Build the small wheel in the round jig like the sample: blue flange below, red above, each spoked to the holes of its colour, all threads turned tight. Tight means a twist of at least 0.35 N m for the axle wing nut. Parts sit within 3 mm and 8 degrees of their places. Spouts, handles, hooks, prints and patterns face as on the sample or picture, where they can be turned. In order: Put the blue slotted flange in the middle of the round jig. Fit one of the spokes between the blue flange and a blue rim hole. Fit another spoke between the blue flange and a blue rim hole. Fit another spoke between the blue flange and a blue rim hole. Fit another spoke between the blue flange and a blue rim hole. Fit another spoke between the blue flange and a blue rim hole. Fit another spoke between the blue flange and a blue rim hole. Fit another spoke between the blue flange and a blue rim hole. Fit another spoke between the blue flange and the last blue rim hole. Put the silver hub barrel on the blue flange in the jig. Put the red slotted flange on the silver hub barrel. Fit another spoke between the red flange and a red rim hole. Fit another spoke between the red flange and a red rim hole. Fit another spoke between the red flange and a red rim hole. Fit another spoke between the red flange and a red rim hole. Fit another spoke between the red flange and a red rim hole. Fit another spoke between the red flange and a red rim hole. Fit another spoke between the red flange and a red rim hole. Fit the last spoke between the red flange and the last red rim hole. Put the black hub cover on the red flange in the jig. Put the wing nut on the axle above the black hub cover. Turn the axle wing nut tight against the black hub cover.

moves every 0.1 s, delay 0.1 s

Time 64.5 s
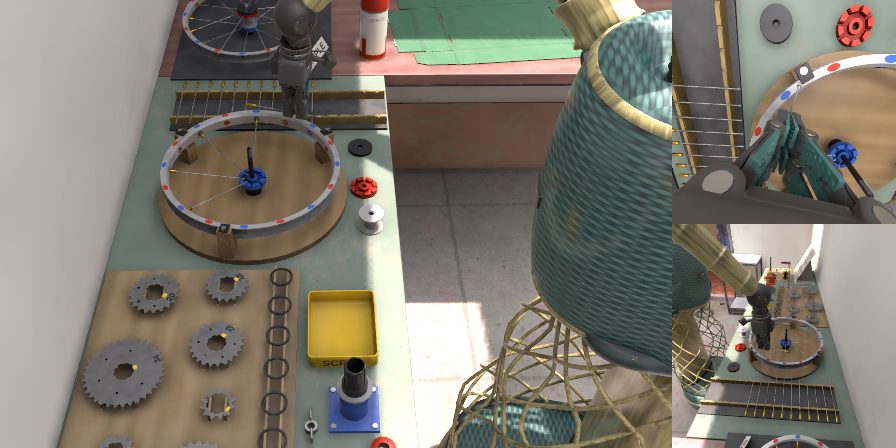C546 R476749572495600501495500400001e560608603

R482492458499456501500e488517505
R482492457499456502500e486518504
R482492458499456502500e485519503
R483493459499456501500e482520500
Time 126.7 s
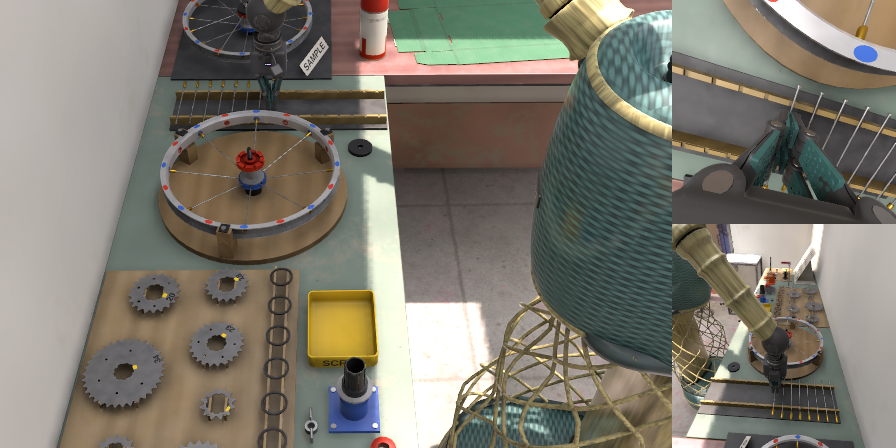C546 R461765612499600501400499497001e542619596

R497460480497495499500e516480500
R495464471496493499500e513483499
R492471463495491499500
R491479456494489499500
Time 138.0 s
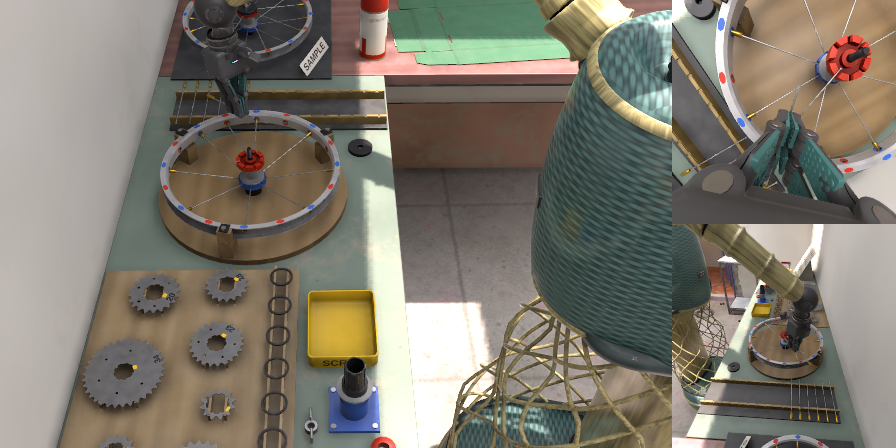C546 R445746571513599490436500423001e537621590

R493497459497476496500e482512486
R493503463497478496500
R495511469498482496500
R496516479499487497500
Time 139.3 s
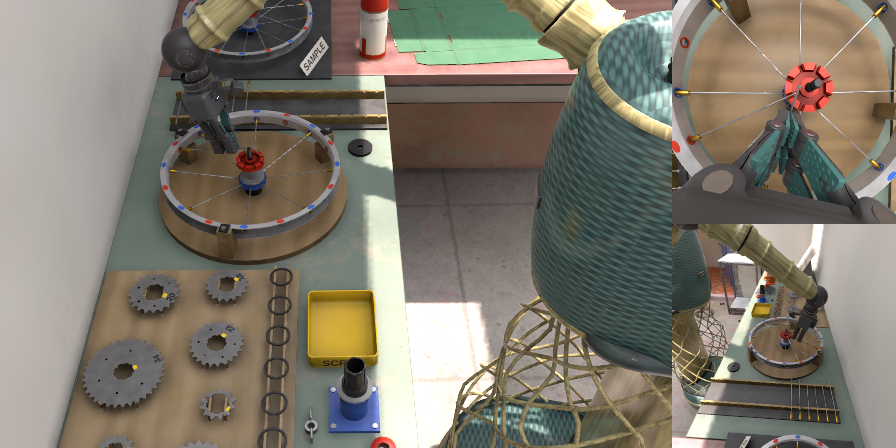C546 R442755551524597493472500404001e524631581

R497501499
R496502498501502501500
R496503498501503502500
R496503498501504502500
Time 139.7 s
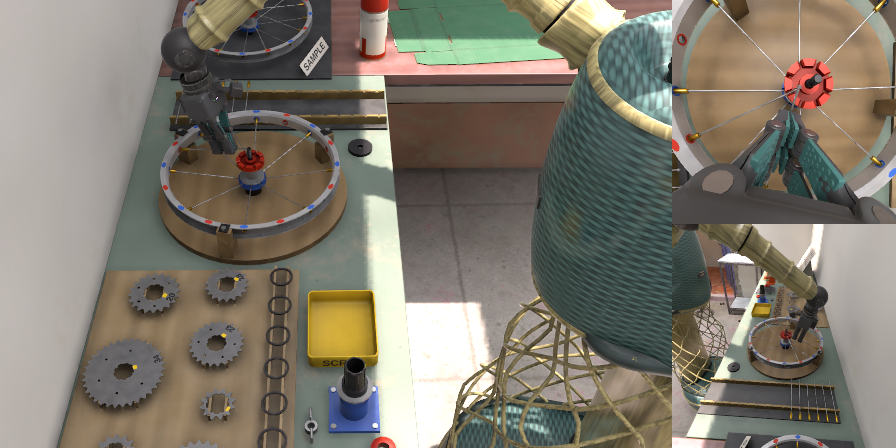C546 R440755551523597493470501405001e524631580

R496502498501504502500
R497502498501504502500
R498503498501503502500
R499504498501501503500e501500502
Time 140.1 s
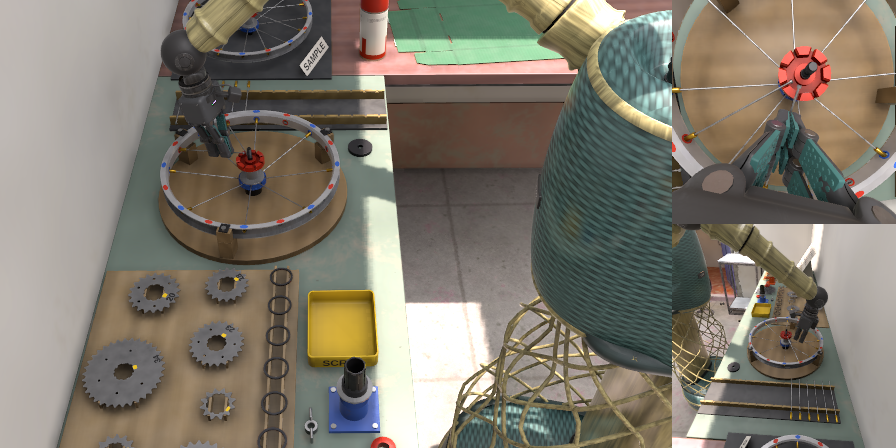C546 R439757550519598493464501407001e523631578

R499505499501500504500
R500504500
R501502500500500501500
hold
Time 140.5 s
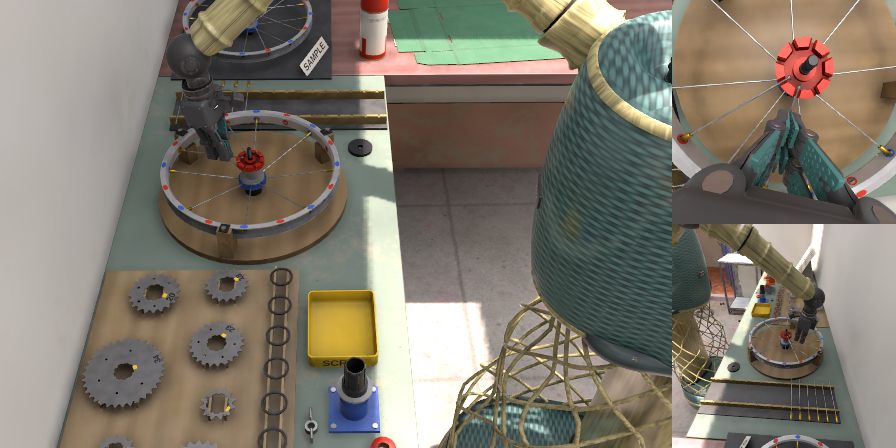C546 R438758550515599495464500407001e524630579

hold
R500500499500500499511
hold
hold
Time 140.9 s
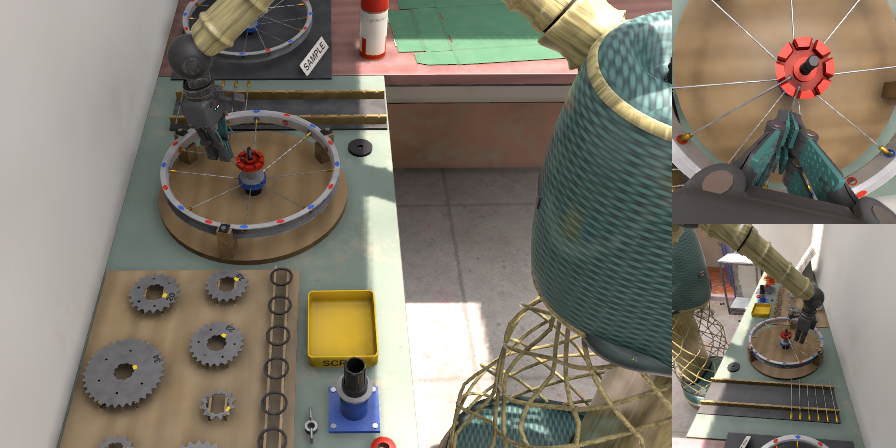C546 R438758550514599495464500407002e524630579

hold
hold
hold
R500495500
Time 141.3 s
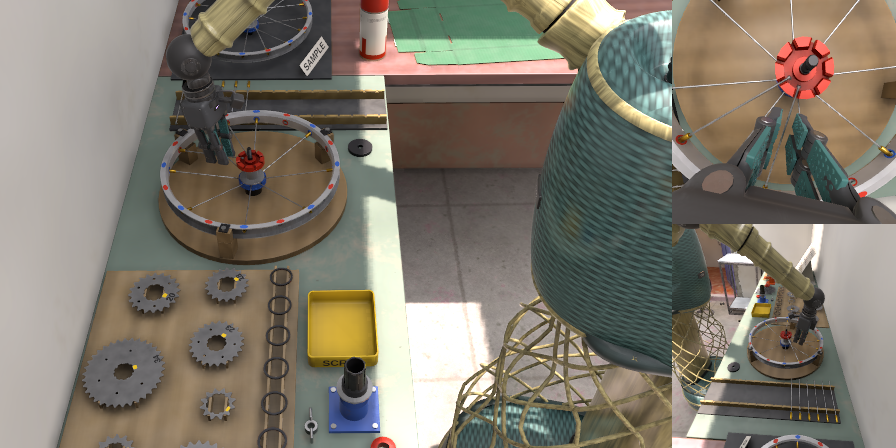C546 R438758550515599495464501407017e524630579

R500489501500501500500
R501480504500503500500
R502473509500505501500
R503473518501510501500
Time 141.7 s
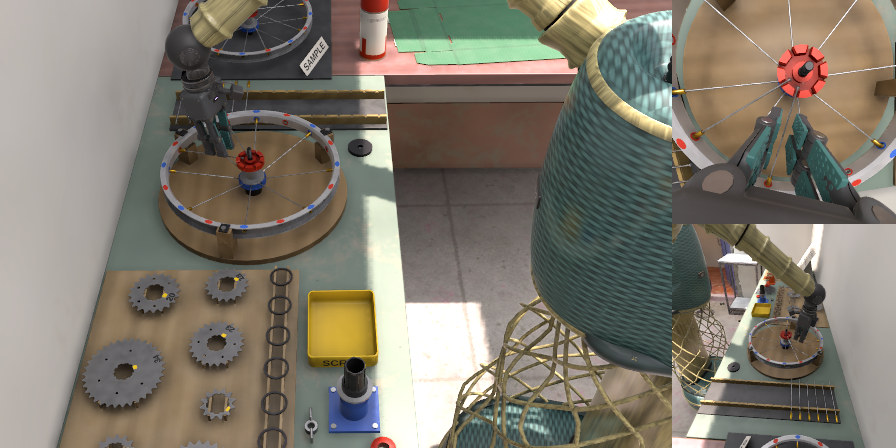C546 R439751552514599494460500408017e527625580

R503478526501515502500e517485512
R504490534501519502500e516490516
R505500541502522502500e513494515
R504507544503524502500e511497513
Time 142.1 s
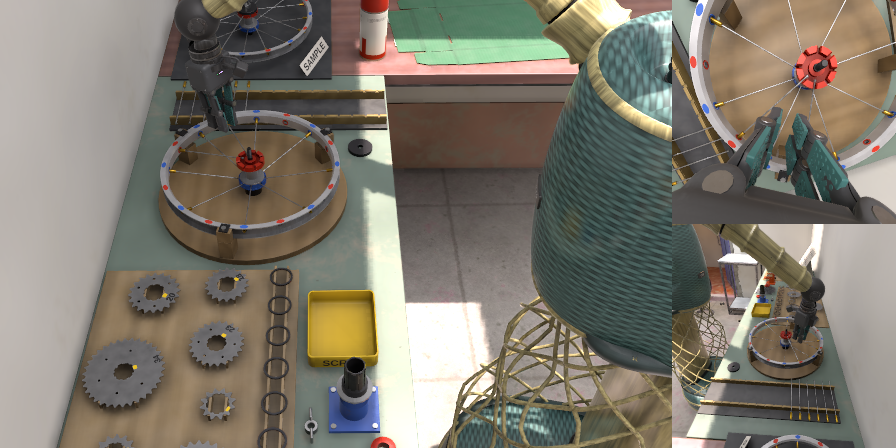C546 R440745564510599493440500420017e533621584

R505509543503524503500
R505510542503524503500
R505509542503524502500
R504510543503524501500
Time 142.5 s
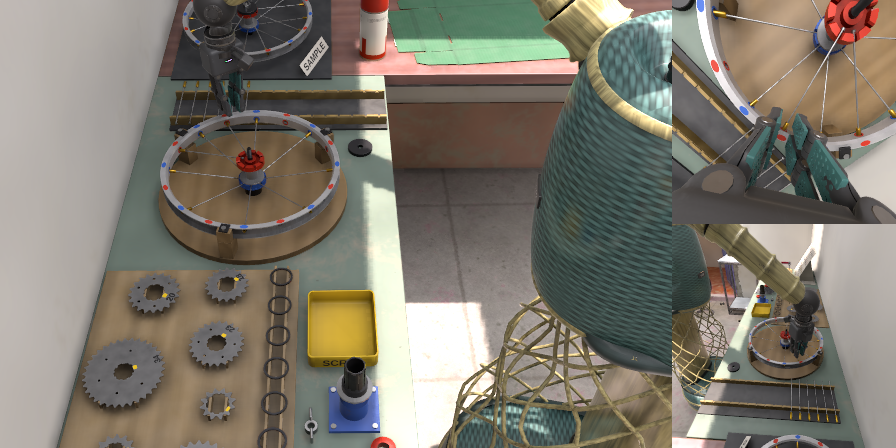C546 R442749586503600495413500451017e537620590

R504511543504524501500e502503505
R505514541504523501500
R505517538504521501500
R504523530503517501500
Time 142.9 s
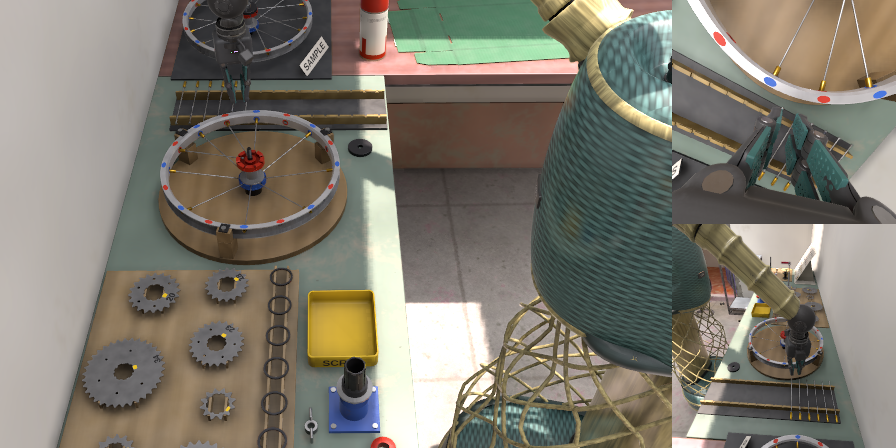C546 R444755602500600498402500481017e538621592

R503528522502512501500
R502528514502508500500
R501524506
R501516501501501500500
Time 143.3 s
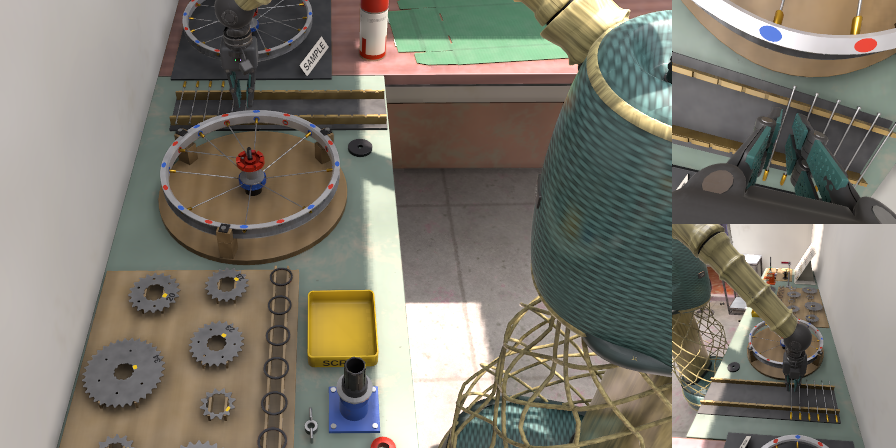C546 R444768611500600501400500497017e533629592

R501508499
R500502499
hold
hold
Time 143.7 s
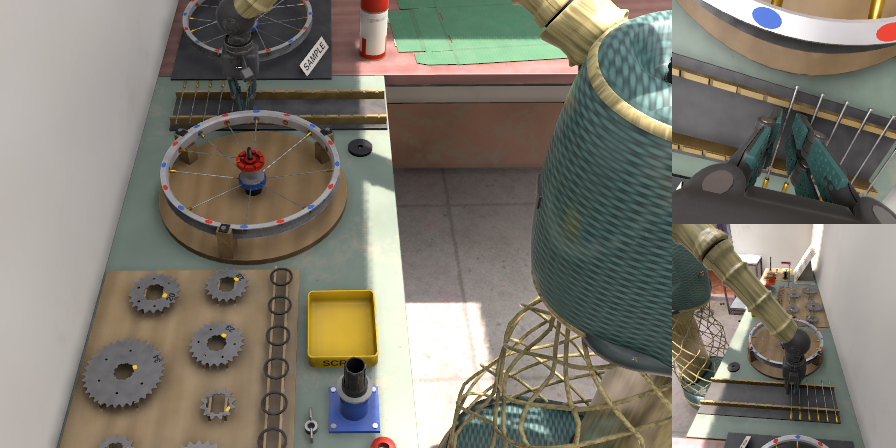C546 R445770611500600502400500498017e532631592

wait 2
R500503500e501504504
R500506500
R500507501
R500506500
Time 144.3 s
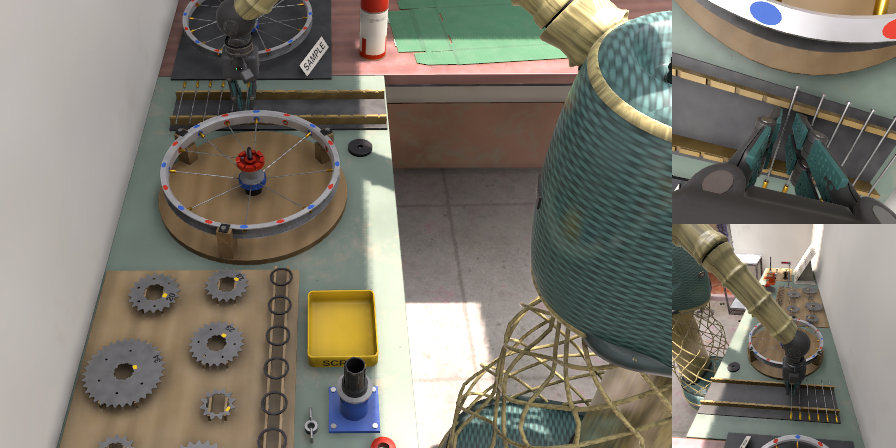C546 R445771611500600502400500498017e532632593

R500503499
R500500499
R500499500500500500483
hold
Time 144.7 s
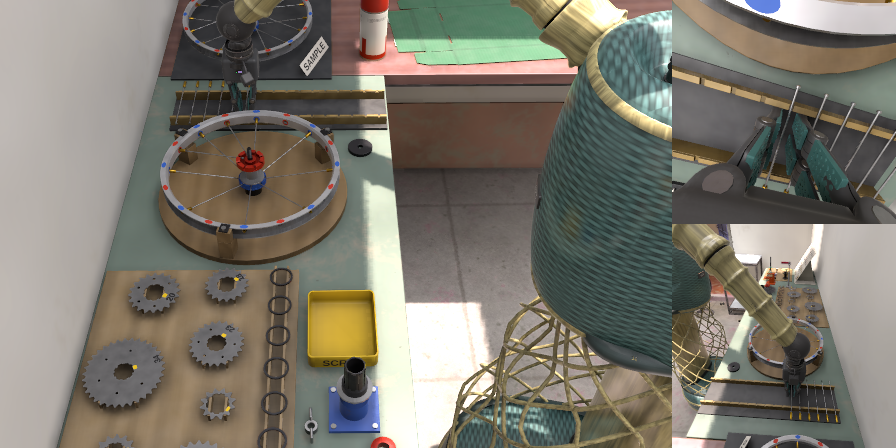C546 R444773612500600502400500498017e531633593

hold
hold
hold
hold
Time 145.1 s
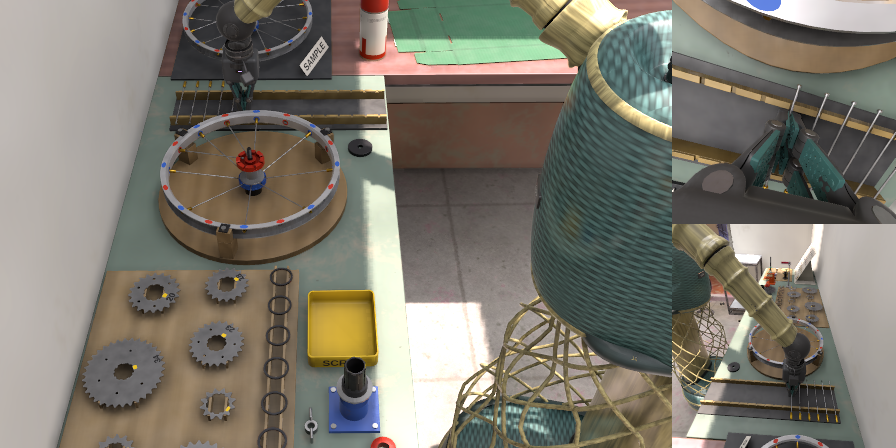C546 R444773612500600502400500498001e531633593

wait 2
R500495499
R500489499
R500479497500499500500
R501470494499497500500
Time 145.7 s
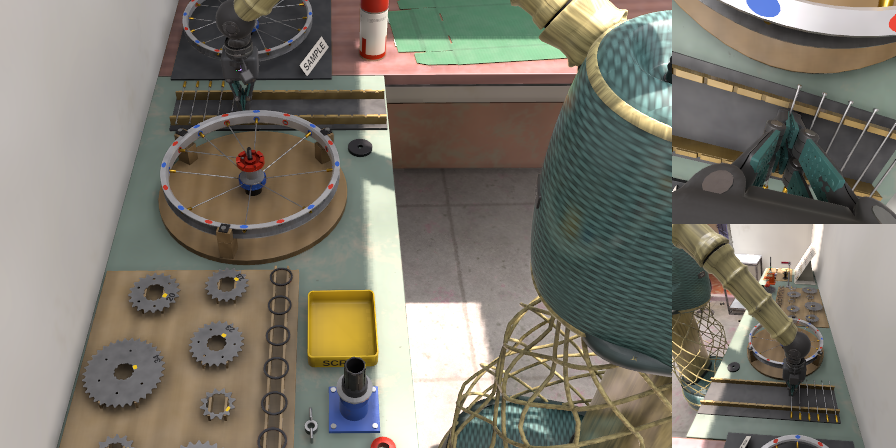C546 R444770612500600502400500498001e533630593

R500463488499492500500
R500462480498487500500e515479502
R498467471497480499500e513484503
R498476464496475498500e508491503
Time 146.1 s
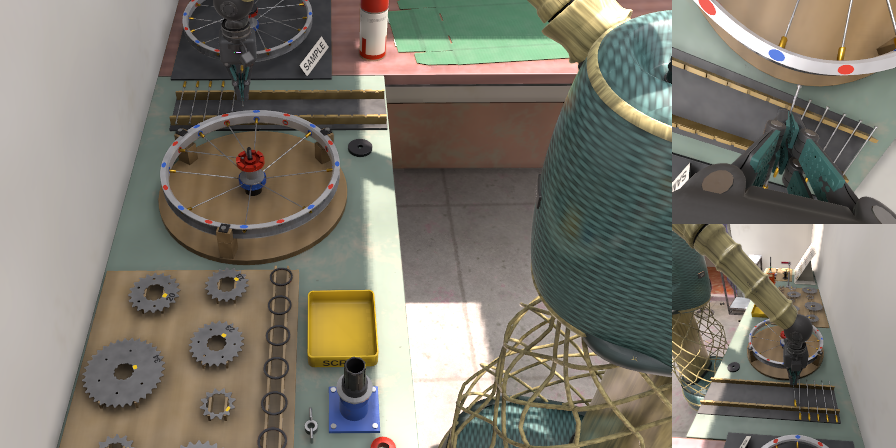C546 R444755605499600499402499482001e539621593

R498485459496472498500e504496501
R498490456496471498500
R498493456496470498500
R498493457496470497500e494505498
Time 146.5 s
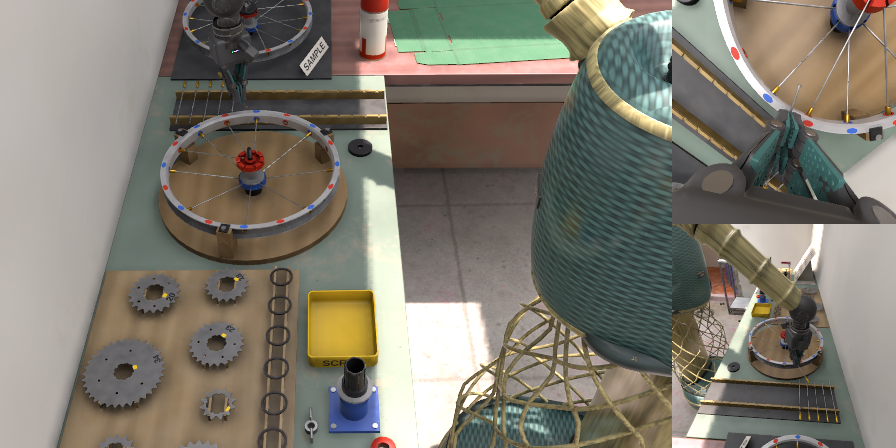C546 R444748587504600495418500442001e539620592

R498494457497470497500e492506496
R498494457497470497500e491505492
R499494456497470496500e488505488
R499493456498470496500e487504485
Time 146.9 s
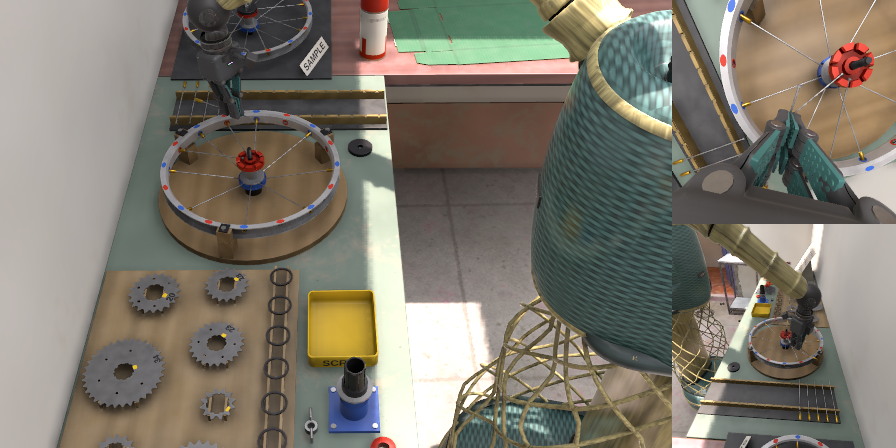C546 R443746568512599494453500412001e535622589

R498493457499470496500e486504483
R498494458499471496500
R499497459499471496500
R499501461500472496500
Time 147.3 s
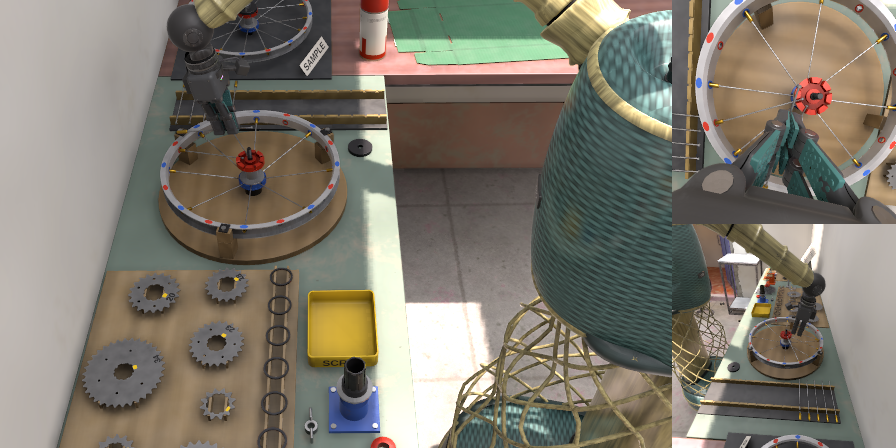C546 R443743552519598499491500400001e530623582

R499509465501477496500
R499517473501482497500e484513483
R499522483500488499500
R500522493500494500500
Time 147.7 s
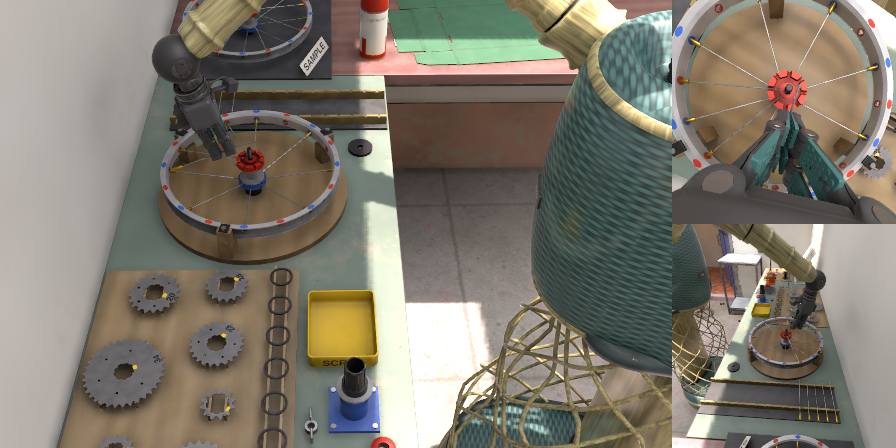C546 R442748536524597508529501404001e521628572

R500515497
R500508499500499500500
R500503499
hold
